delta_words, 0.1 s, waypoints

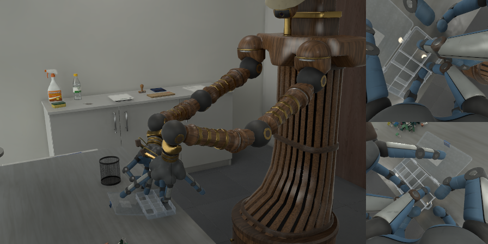R -150 632 1322, -13 71 -69, -35 62 70, 15, tips 0 -1 179, 35 0 132, 0 34 132, -35 0 132. L -89 645 1293, -18 95 27, -21 -31 93, 2, tips 0 11 179, 146 0 158, 0 -11 178, -146 0 157. Camera 667, -1 27 96, 100 3 0

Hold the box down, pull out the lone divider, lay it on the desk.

R down 14 away 2 tipaway 1 close 1t500501499i500500500m500500500r500500500 L left 2 down 2 away 2 tipleft 1 close 2t500497498i500500500m500503498r501500500
